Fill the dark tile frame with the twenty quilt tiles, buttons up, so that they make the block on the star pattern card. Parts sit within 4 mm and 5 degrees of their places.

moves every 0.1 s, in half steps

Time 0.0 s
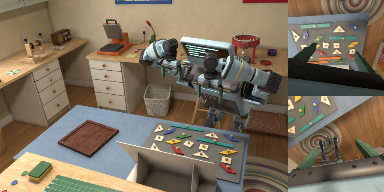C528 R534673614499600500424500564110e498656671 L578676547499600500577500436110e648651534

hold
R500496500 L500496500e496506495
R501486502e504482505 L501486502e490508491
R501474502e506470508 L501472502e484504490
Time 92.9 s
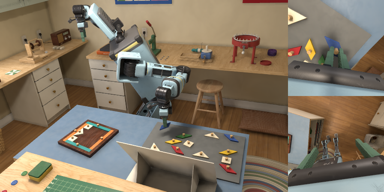C528 R380633738499600500490500599110e400616802 L519727566500600500513500599013e554677632

L397498482500468500500
L397500483500468500500
L397498482500468502500
L397498484500468502500e462528409
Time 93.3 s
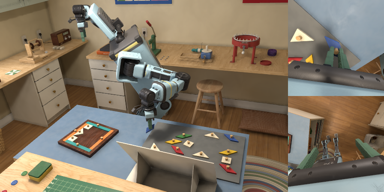C528 R380633738499600500490500599110e400615802 L494726562500600500486500599013e550680613

L397498486500468500500
L396498490500470500500e456498407
L396498494500470500500e452480406
L397500501500468502500e443488413
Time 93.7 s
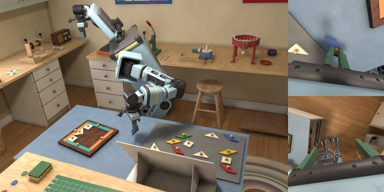C528 R380633738499600500490499599110e400615802 L471726559500600501463500593013e540681592

L397500505500468502500
L398498509500468500500
L398498513500468500500
L399498517500470502500
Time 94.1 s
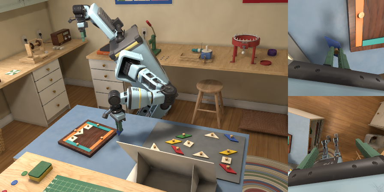C528 R380633738499600500490499599110e400615803 L448726561500600501442500581013e523681574

L399498523500470502500
L400498527500468500500
L402498531500468500500
L404498534500468502500
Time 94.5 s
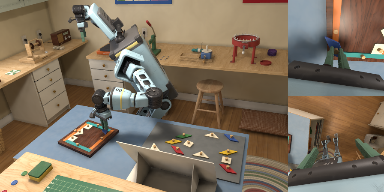C528 R380633738499600500490499599110e400615803 L428725566500600500426500568013e502676561

L401498535500468502500
L401498535500468500500
L406500534500470500500
L414504533500472502500
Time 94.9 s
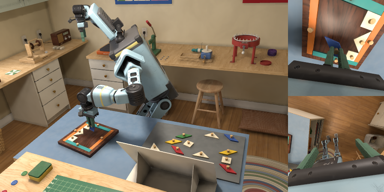C528 R380633738499600500490499599110e400615803 L404725575500600500411500546013e478663555

L435520525500478502500
L460536516502486502500
L481538506
L496530502500498500500
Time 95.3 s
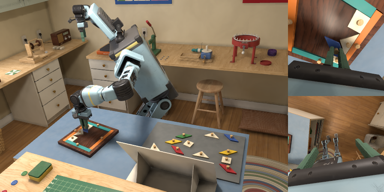C528 R380633738499600500490499599110e400615803 L394731578499600500406499535013e465656555

L500516500
L500504500
hold
hold
L502504498
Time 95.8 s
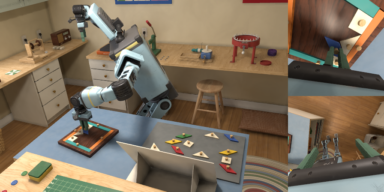C528 R380633738499600500490500599110e400615803 L394733578500600500406500535013e464656555

L502508498500502500500
L500510500
L500512502
L500512504
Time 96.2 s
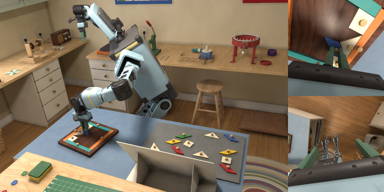C528 R380633738499600500490500599110e400615803 L394735578500600500406500535013e463656555

L497508506
L498504504
L500502502500500500510
L500502500500500500508
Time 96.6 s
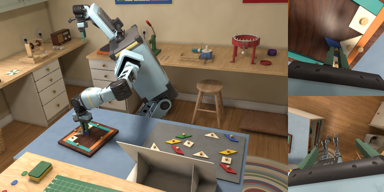C528 R380633738499600500490500599110e400615803 L394736579500600500406500535019e462656555

hold
hold
hold
hold
L500478500
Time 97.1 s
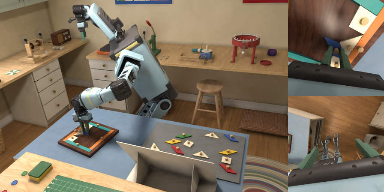C528 R380633738499600500490500599110e400615803 L394736579500600500406500535021e462656555

L506460499500502500500
L535460490500508500500
L568470481500514500505
L591484476500518500500
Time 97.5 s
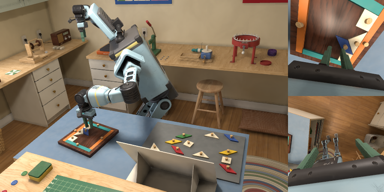C528 R380633738499600500490500599110e400615803 L404728576499600500409499542026e474661554

L602494471500520500500e623572518
L606500470500520500500e623564532
L608502470500518498500
L608502470500518498500
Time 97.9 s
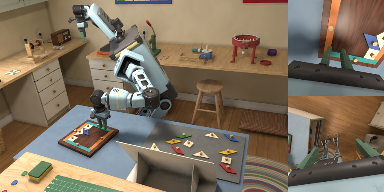C528 R380633738499600500490500599110e400616802 L427728570499600500416499555026e501676561

L606502470500520498500
L606502470500520498500
L606502472500520500500
L608502470498520500500e590502576
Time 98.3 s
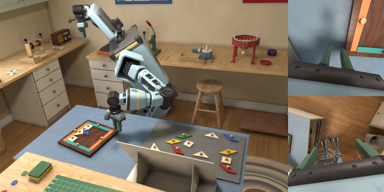C528 R380633738499600500490500599110e400616802 L451729563499600501426499567026e524684576

L606500470498520498500
L606500470500520498500
L604502471500520500500
L606502470500520500500
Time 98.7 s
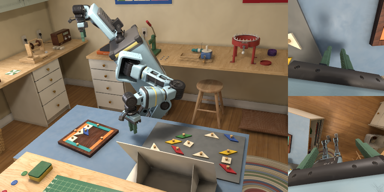C528 R380633738499600500490500599110e400616802 L474729557499600500437499578026e540682593

L608500470500520498500
L608500470500518498500
L606500470500518500500
L606502472500520500500
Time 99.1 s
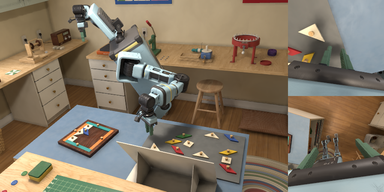C528 R380633738499600500490500599110e400616802 L498729550499600501449499586026e548678607

L604502471498520500500
L604500469498520500500
L598500471500520498500
L587504476500516498500
